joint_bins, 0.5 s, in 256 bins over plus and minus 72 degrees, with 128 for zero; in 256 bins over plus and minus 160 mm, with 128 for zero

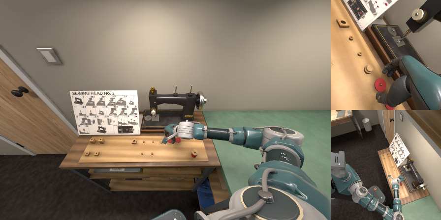R joints 41 65 -69 120 30 -55 56, 472 -192 46, 0 0 -100, 99 17 0, 48, tips 15 15 125, 24 78 126, 6 78 126, -10 40 66, -21 39 60. Torso joints 727. Base. Head -21 44. Camera 130 -34 653, 68 -25 -69, -35 -94 0

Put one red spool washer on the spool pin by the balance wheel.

125 126 127 124 124 131 129 98 128 133 128 128 122 128 128 123 128 128 128 128 128 128 128 128 128 128 128 128 128
